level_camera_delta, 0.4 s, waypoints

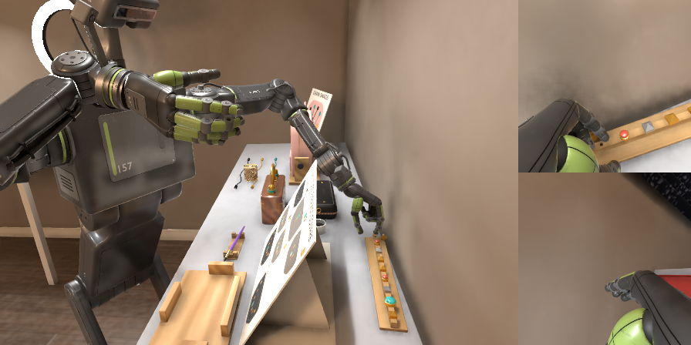R -57 68 523, 94 2 35, 31 38 -87, 96, tips 15 -12 123, 21 106 124, 4 106 125, -13 107 122, -28 104 102. L 288 526 893, -3 93 -36, -99 1 11, 15, tips 15 -26 124, 15 -68 125, 7 -44 75, -10 -40 66, -21 -39 60. Base. Camera 577, -2 35 94, 100 5 0

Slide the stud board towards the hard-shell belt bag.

R500500500 L504499476493497493499t500500500i500500500m500500500r500500500l500499500 B500500500
